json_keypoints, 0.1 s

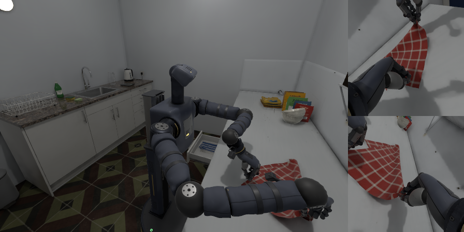R 655 -226 988, 17 7 -98, 42 90 13, 0, tips 15 38 125, 22 52 126, 1 52 127, -12 47 121, -28 48 110. L 470 -92 942, 3 1 -100, -100 -6 -3, 0, tips 15 -44 124, 22 -54 127, 4 -50 125, -13 -51 122, -28 -53 109. Base. Camera 411 -760 1525, -41 81 -41, 89 45 -1
{"right": {"points": [634.6, -233.9, 1105.8, 650.7, -235.1, 986.5, 659.0, -217.1, 989.1], "thumb": [15.2, 37.8, 125.3], "index": [22.4, 51.8, 126.1], "middle": [1.4, 51.9, 126.6], "ring": [-12.2, 46.9, 121.5], "little": [-27.9, 48.4, 109.6]}, "left": {"points": [466.3, -92.4, 1061.9, 460.1, -92.3, 941.6, 480.1, -91.2, 942.2], "thumb": [14.8, -44.4, 123.6], "index": [22.2, -53.6, 126.6], "middle": [3.9, -49.6, 125.0], "ring": [-12.7, -51.2, 121.9], "little": [-27.9, -53.0, 109.5]}, "base": [0.0, 0.0, 0.000]}

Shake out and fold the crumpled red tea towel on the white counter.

{"right": {"points": [634.7, -233.6, 1105.7, 650.7, -234.8, 986.4, 659.0, -216.8, 989.0], "thumb": [18.6, 70.2, 110.1], "index": [19.0, 33.4, 118.0], "middle": [4.4, 40.5, 120.6], "ring": [-12.2, 46.8, 121.4]}, "left": {"points": [469.4, -93.0, 1057.5, 451.6, -91.4, 936.8, 495.5, -95.1, 938.3], "thumb": [14.6, -25.3, 124.1], "index": [23.1, -68.3, 127.0], "middle": [2.8, -69.8, 126.7], "ring": [-12.7, -65.9, 121.9], "little": [-28.0, -66.3, 109.5]}, "base": [0.0, 0.0, 0.001]}
